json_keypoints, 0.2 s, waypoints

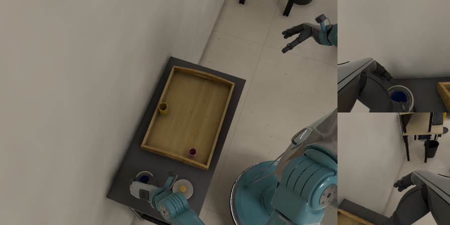R 411 -169 278, 43 66 -62, 52 -74 -42, 96, tips 15 -12 123, 21 106 124, 4 106 125. L 379 497 105, 43 -33 -84, -61 -79 0, 30, tips 15 -16 125, 15 -77 126, 6 -44 70. Base. Camera 91 559 1284, 34 -22 -92, -62 -78 -4
{"right": {"points": [359.5, -247.6, 352.9, 380.7, -125.8, 303.0, 441.2, -211.7, 253.9], "thumb": [15.0, -11.9, 123.1], "index": [21.2, 105.6, 124.3], "middle": [4.0, 106.2, 125.3]}, "left": {"points": [327.8, 536.0, 205.9, 363.8, 477.0, 104.7, 394.1, 516.6, 104.7], "thumb": [15.1, -16.0, 124.6], "index": [14.7, -77.3, 125.7], "middle": [6.4, -44.5, 69.9]}, "base": [0.0, 0.0, 0.000]}

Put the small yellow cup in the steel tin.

{"right": {"points": [359.6, -247.6, 352.8, 380.8, -125.8, 303.0, 441.3, -211.8, 253.8]}, "left": {"points": [353.9, 515.0, 215.1, 385.9, 453.8, 113.9, 418.7, 491.2, 113.9], "thumb": [15.1, -16.2, 124.6], "index": [14.7, -77.4, 125.7], "middle": [6.4, -44.1, 73.6]}, "base": [-0.2, 0.1, 0.000]}
